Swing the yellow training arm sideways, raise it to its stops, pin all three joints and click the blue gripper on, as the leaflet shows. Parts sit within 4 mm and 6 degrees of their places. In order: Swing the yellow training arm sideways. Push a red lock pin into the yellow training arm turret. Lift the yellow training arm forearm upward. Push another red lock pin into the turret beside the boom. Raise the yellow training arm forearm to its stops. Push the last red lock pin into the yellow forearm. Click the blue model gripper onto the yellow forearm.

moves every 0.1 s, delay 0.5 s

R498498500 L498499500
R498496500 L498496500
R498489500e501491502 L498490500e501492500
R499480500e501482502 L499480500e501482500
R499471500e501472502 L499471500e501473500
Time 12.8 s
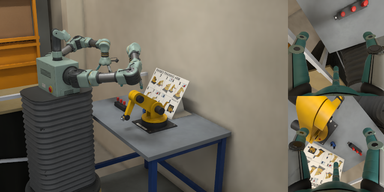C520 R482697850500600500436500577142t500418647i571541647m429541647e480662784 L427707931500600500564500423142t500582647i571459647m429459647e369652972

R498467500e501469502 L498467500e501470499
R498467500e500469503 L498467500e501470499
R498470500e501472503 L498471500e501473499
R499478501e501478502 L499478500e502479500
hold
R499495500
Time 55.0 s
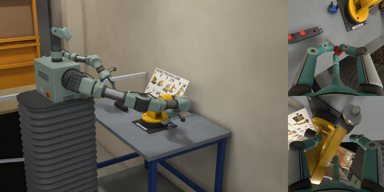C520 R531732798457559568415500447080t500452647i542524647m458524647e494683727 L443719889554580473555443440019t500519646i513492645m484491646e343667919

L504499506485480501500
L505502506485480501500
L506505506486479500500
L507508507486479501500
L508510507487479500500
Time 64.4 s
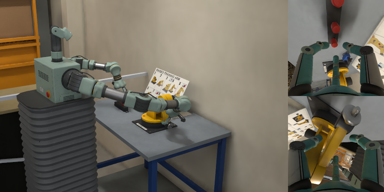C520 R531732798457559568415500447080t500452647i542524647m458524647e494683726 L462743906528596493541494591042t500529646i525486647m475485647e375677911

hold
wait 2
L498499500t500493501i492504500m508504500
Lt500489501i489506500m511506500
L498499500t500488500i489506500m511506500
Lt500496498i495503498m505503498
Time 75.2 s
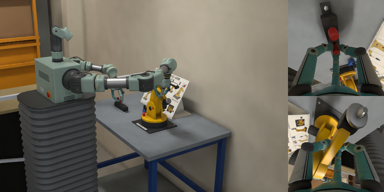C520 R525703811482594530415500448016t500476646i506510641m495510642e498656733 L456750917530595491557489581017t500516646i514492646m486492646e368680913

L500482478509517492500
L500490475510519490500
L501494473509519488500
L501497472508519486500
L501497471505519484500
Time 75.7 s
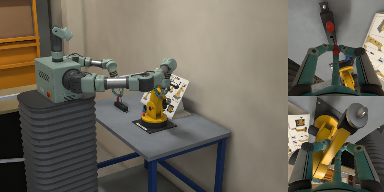C520 R525703811482594530415500448016t500476646i506510641m496510641e498656733 L456738916531595492558488580014t500514646i513492646m487492646e366673915

L502498470503519483500
L503498470501518482500
L504498470499516481500
L504499471496515480500
L505499470494513479500
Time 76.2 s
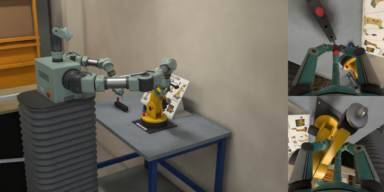C520 R525703811482594530415500448016t500476646i506510641m496510641e498656733 L457733906542590496573469560014t500514646i513492646m487492646e361673916

L505500470493512478500
L506501469492510478500
L507501469490509478500
L508501468489507478500
L509501467488504477500
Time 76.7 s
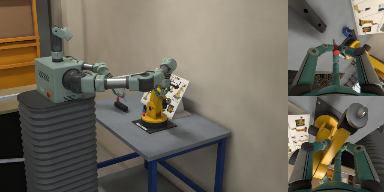C520 R525703811482594530415500448016t500476646i506510641m496510641e498656734 L460732893561577484575448540014t500514646i513492646m487492646e354680916

L509502466488502477500
L511503464488499477500
L513503462489497477500
L514503459490494478500e508556463
L515501457491491478500e511554460
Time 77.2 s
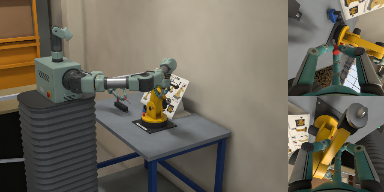C520 R525703811482594530415500448016t500476646i506510641m496510641e498656734 L464732879578552466563431537014t500514646i513492646m487492646e349693913

L514500460494489481500e520531474
L513500464497488485500e525517482
L512500469501488489500e526512484
L513500468504486490500e528517477
L514500464508483491500
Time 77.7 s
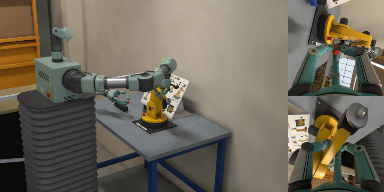C520 R525703811482594530415500448016t500476646i506510641m496510641e498656734 L470733866589522460541422548014t500514646i513492646m487492646e348712902

L515499463512482492500
L514499465516481495500
L513499470518483498500
L511498473519484500500
L510498476520486501500
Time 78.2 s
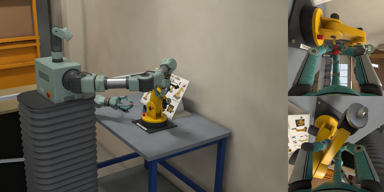C520 R525703811482594530415500448016t500476646i506510641m496510641e498656734 L477734849597497475512418556014t500514646i513492646m487492646e356723893

L509498477521487502500
L509497479522488502500
L508497481522488503500
L508497482522489504500
L507496484522490505500
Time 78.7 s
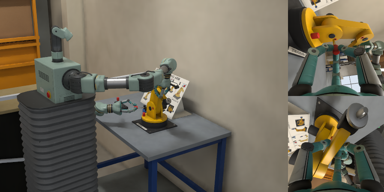C520 R525703811482594530415500448016t500476646i506510641m496510641e498656734 L484734836600493499494407537014t500514646i513492646m487492646e369731878

L508496485521491505500
L510496487520492505500
L514497490515494504500
L517497495510496503500
L514498499
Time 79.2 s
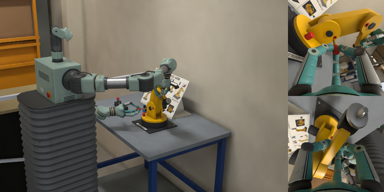C520 R525703811482594530415500448016t500476646i506510641m496510641e498656734 L488734828599494514493401509014t500514646i513492646m487492646e378735866

hold
L501498501
hold
hold
hold
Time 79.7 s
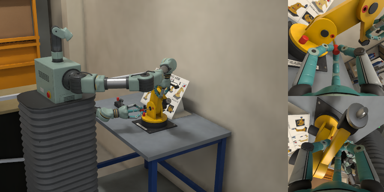C520 R525703811482594530415500448016t500476646i506510641m496510641e498656734 L494733822597496524501402480014t500514646i513492646m487492646e386734857

hold
hold
hold
hold
L498497501
Le505496502
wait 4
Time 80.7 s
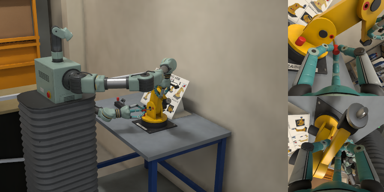C520 R525703811482594530415500448016t500476646i506510641m496510641e498656734 L497733822597496525502403478014t500514646i513492646m487492646e388734856

L499498501500498499500t500483490i477512484m522515483
L500499501500496499500
L501499501500494499500
L502499501500492500500t500482490i476513484m524515483
L502499502500493500500t500480489i475514482m525516482
L503498502500494500500t500479488i474514481m526516481
L504499504500496499500
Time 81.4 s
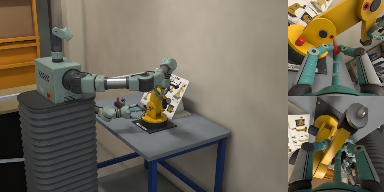C520 R525703811482594530415500448016t500476646i506510641m496510641e498656734 L497733822597496525502403478014t500514646i513492646m487492646e389733857

L507498505t500480488
L510498508
L513497511
L515497512
L517498513
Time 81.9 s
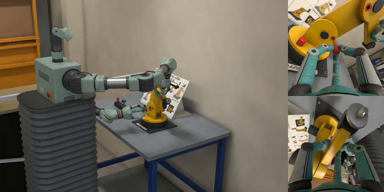C520 R525703811482594530415500448016t500476646i506510641m496510641e498656734 L499733822594496534504403478013t500514646i513492645m487493646e391734850

L517498513
L516497512
L510497509
hold
Lt500479488i474515480m527516480
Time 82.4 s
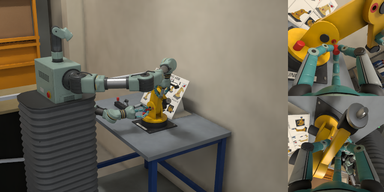C520 R525703811482594530415500448016t500476646i506510641m496510641e498656734 L504733825593495536504403478013t500514645i513492645m487493646e394732850

hold
hold
Lt500489495i486508492m515509492
Lt500501500i499500500m501500500
Lt500502500i501499500m499499500
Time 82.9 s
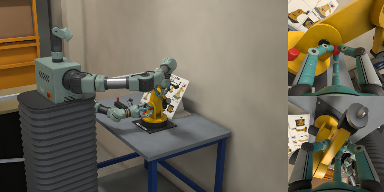C520 R525703811482594530415500448016t500476646i506510641m496510641e498656734 L510733829593495536503403478013t500514645i512492645m487493646e398729850

Lt500502500i502499500m498499500
Lt500503500i503498500m497499500
Lt500508500i508495501m493496500
Lt500511500i513493501m490494500
Li515492502m492495500
Li516491503
Li515492503
Lt500501501i515492504
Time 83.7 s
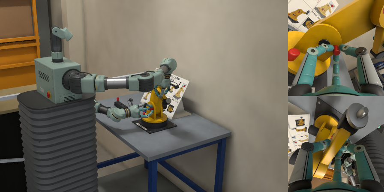C520 R525703811482594530415500448016t500476646i506510641m496510641e498656734 L510733829593495536504403478018t500518646i513492645m484491646e398729850

Li515492504
R494492506500499500500 Li515492505
R494489505498499498500 Li514492505
R495485504495498497500 L495499502i514492505
R495482503493498495500 L489498498i514492505
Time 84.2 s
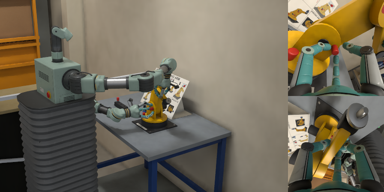C520 R525703811482594530415500448016t500476646i506510641m495510641e498656734 L510733829593495535503402478038t500528646i520488644m475486646e398729850

R495481503492498495500 L478497494i514492505
R495480503492498494500 L467495491499500501500
R495480503492498494500 L457491497496500504500i496502500
R495480503492498494500 L452482513493499508500i489506498e471512522
R495480504491498495500 L450476530491499512500i488506497e469508531
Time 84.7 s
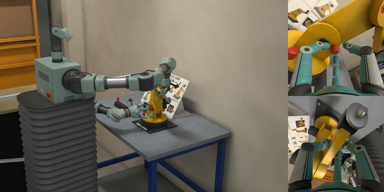C520 R525702810483594528414500448016t500476646i506510641m496510641e498654735 L510733828593495536504402478041t500529647i524486644m475486646e398729850

R495481504491498495500 L450472540490498514500e470504534
R494482505491498495500 L450472544489498515500i496502499
R494482505492499494500 L451473546489498515500
R494482505492499494500 L453477549488498516500
R494483505491499494500 L456480553488498517500
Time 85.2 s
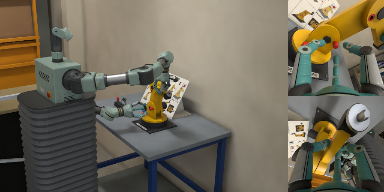C520 R526697809491599515415500448016t500476646i506510641m495510642e497647739 L497731827593501536508402482048t500529647i533481649m475486646e389735853

R494483506491499495500 L460485557487497518500
R494483506491499495500 L464490560487497518500
R494483506491499495500 L470496561486497519500
R493483506491499495500 L475502563486498519500
R493484507491499495500 L479506564486498519500
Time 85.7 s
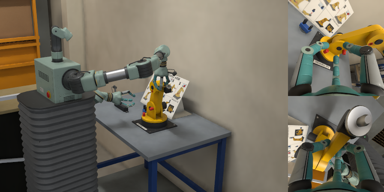C520 R525691809500600502415501448016t500476646i506510641m495510642e496639745 L477722845590526536529404497042t500529647i525485647m475486646e376736865

R493484507492499495500 L482509566486498519500
R493484507494499496500 L483511566486497519500e491469539
R492484507496499497500 L484512566486497520500e493468536
R493486506497500498500i483483484 L485513566486498520500e497468531
R493486506 L485512566486498519500e500467529
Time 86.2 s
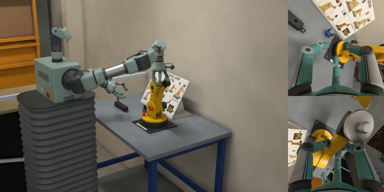C520 R524685811508599488415500447016t500476646i505510641m495510642e493632753 L463720870577555531553417516042t500529647i525485647m475486646e370732877

L484513567486498518500e505468524
L483514566486497518500e511468520
L485519559488498516500e516474513
L488527547490498513500e517485504
L490535532494499508500
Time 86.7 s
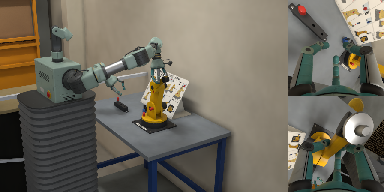C520 R523682813513597479415500447016t500475646i505510641m495510642e490628759 L457726897557580520573440533042t500529647i525485647m475486646e365719893

L493539518497499504500
L494538509
L495532504
L496522502
L496512501
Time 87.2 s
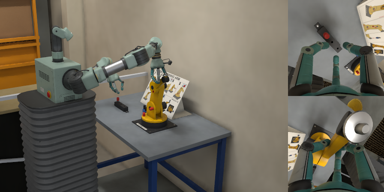C520 R523681813513596477415500448016t500476646i506510641m495510642e490627760 L451734922535594504583467544042t500529647i525485647m475486646e368708901

hold
hold
hold
hold
hold
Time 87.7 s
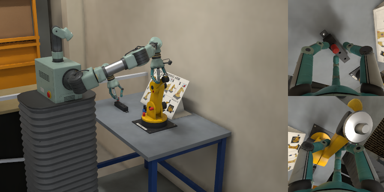C520 R523681813513597477415500448016t500476646i506510641m495510642e490627760 L449749927531595502584472546042t500529647i525485647m475486646e368712898

hold
hold
hold
L498498499
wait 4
R495494502t500516493i490491492m510490492 Lt500491500i492505500m507504501
R496497500500500500500t500499500i499500500m501500500 L497497499500500500500t500487500i489507500m510505501
Rt500499500i501501500m499501500 Lt500487499i489507499m510506500
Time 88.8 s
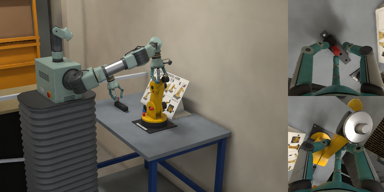C520 R523681813513597477415500448016t500476646i506510641m495510642e490627760 L449750927531595502584471546042t500529647i525485647m475486646e368713898

R496496501t500498500i502501500m498501500 L498497499t500494499i494503499m506503499
R498492501t500498499i503502499m497502499 Lt500496499i496502499m506503499
R498484502t500494499i511505502m488505502 L500497499t500494497i491505495m509505495
R495471502501499500500t500484499i522509504m477509503 L500489499t500485492i481511488m519511488
R489464500502499500500t500478500i529511505m470512504 L499478499t500478487i472516479m528516479
R477469486504499502500t500486500i524509503m476509503 L499465499i473515481m526516481
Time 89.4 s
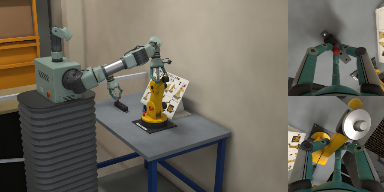C520 R522680813514597478415500448020t500472647i507511642m494511643e490627759 L449750927531595502584471546019t500517647i515491647m483490647e368712898

R466480468505500503500t500495500m485505501 L499457497t500484492i479511487m520512487
R461492451507500505500i507502500 L502453488503501497500m520513487e505485508
R462499442508500505500m497501500 L505453476506502494500e502493504
R472505435509500506500 L510461459510504490500
R484508432508500506500 L512470447514504487500
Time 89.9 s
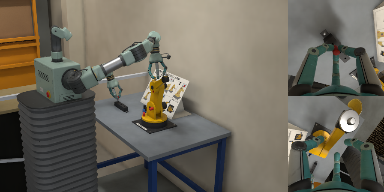C520 R521673814514597478415500447055t500457646i526519645m474519645e487622761 L449748927531595502584472546014t500514645i513493645m486492646e368711899

R498511431507500506500m499500500 L514478439516505485500t500483491i478511486m521513486
R509514432506500505500 L515479436517506483500t500485492i480510488m519512488e503526480
R516515433506500505500 L515480435517506483500e509527475
R519516433506500504500 L515480435517506483500e514528472
R520515433506500504500 L515481436517506483500e517526469
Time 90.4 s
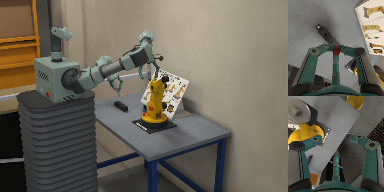C520 R506669794508599489415501447079t500452646i541523646m459524647e490622735 L451729919538592509583462541014t500514646i513494645m486492646e368707902

R520515434505500504500 L516481437517506483500e519525467
R519514437505500504500 L517482438517506483500e520523466
R517513442505500503500 L518482438517506483500e521519467
R513510453504500502500 L518484439517506483500e520516469
R509507466 L519484439517506483500
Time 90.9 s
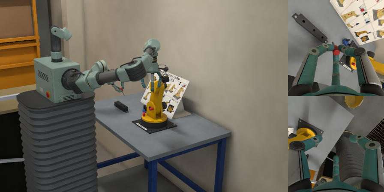C520 R510674769501600498415500447079t500452646i541523646m459524646e486632705 L458721896558578525574438524014t500514645i513493646m486492646e369717894

R504503481501500501500 L520485440517506483500
L521485441517506483500
L522485442517506482500t500483490i477511485m521514486
L522486442517506482500t500481489i474512483m524516484
R499498500 L522486442517506482500t500479487i472514480m526517481
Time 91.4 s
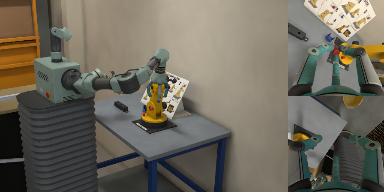C520 R519681742496600507415500447079t500452646i541523646m459524646e478642687 L467713867578551536556417497014t500514645i513493646m486492646e377726880

L523487442517506483500t500479487m527517480
L524487445517506484500
L526489450516506485500
L529492458514505486500
L531495467512504488500
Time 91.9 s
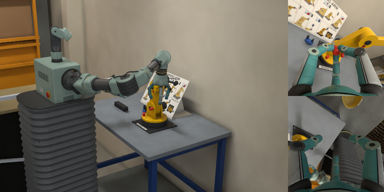C520 R520682739495600508415500447079t500452646i541523646m459524646e477644684 L477707843590521538533410472014t500514645i512493645m486492646e386728870

L530497476509504490500t500481489i474513482m525516482
L525497484507503493500t500480488i473514480m526517480
L515498491504502496500t500479487i472514479m528518479
L506499496t500484491i478511485m522514485
Lt500485492i479510487m520513487
